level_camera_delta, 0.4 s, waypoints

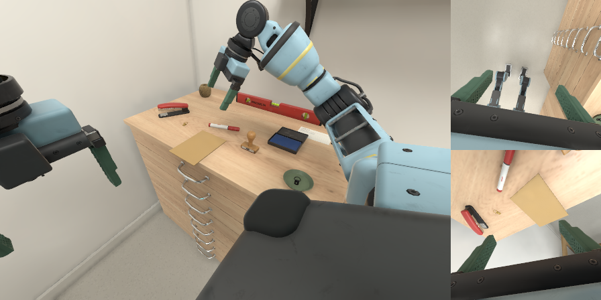R -25 193 531, -44 89 10, 36 28 -89, 110. L -207 192 129, 0 100 0, 60 0 80, 110. Camera 378, 0 62 79, 100 0 0

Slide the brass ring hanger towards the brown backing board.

R467485497511488500500 L500500500
